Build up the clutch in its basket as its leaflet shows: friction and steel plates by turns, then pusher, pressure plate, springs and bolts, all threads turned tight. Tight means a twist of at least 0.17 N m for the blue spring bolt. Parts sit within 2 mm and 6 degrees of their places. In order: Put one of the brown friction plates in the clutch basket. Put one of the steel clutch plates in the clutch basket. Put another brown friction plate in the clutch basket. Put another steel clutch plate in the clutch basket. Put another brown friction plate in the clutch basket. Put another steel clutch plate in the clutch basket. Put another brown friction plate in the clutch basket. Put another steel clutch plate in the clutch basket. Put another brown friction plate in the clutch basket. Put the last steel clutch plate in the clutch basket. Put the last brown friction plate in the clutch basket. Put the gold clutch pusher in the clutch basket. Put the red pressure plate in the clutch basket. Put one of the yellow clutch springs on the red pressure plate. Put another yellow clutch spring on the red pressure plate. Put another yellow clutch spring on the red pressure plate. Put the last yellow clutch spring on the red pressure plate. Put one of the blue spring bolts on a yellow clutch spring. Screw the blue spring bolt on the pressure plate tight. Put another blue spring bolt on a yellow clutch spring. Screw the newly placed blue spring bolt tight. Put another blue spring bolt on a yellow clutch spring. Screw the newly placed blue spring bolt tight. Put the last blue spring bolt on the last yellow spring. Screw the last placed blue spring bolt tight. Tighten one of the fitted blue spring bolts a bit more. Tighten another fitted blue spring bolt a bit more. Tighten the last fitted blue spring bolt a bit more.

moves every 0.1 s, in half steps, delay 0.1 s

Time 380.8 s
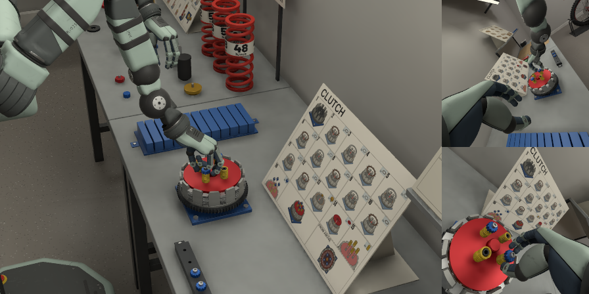C535 R486738564505600498597495476028t512519604i520559605m505560606r492533555e438625572 L458704631504596474424520562029t513482605i520440605m505440606r492466555e388623688

Rt500504500i500495500m501494499
Rt500507500i500492500m500491500
Rt500510500i500490500m500490500
Rt501505499i500498499m500499499
Rt502514495i499495497m500495496r500500498
Rt503524489i498490495m499490494
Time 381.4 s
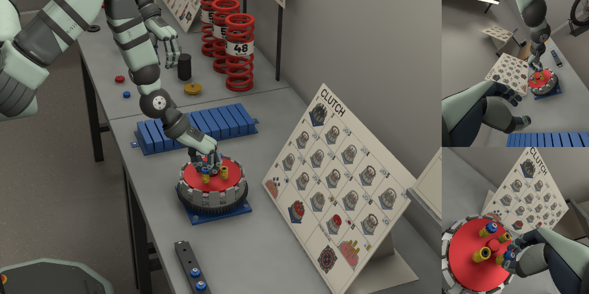C535 R486737564505600498597494476016t512524605i520553606m506553606r492533555e438625572 L459704631504596474424520562029t513482605i520440605m505440606r492466555e388623688

Rt503525489i498488495r500500497
Rt503525490i498486496m499487495
Rt503524490i498486495r500500498
R499496498500502500500r500500498
R499498498500508500500r500500498
R500498500500516500500e502504504
